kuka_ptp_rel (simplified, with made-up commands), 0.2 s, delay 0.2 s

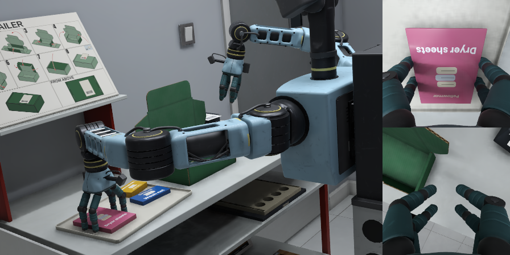R joints 120 51 -99 95 -75 88 -72, 525 -220 1052, 24 11 -97, 43 -90 0, 28, tips 19 -22 131, 19 22 131, -19 22 131, -19 -23 131. L joints 94 69 -96 91 -89 88 118, 487 399 868, 0 0 -100, -11 99 0, 93, tips 19 54 131, 19 -55 132, -19 -55 132, -19 55 132. Torso joints 609. Base. Camera -554 1180 1412, 65 -72 -25, -76 -65 -11

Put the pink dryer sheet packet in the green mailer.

R: PTP_REL {A1 0.03, A2 0.06, A3 0.01, A4 0.09, A5 0.00, A6 0.00, A7 0.03}
R: GRIP(29.0)
L: PTP_REL {A1 2.99, A2 -0.28, A3 2.14, A4 -0.45, A5 1.12, A6 4.93, A7 -0.05}
L: GRIP(78.2)
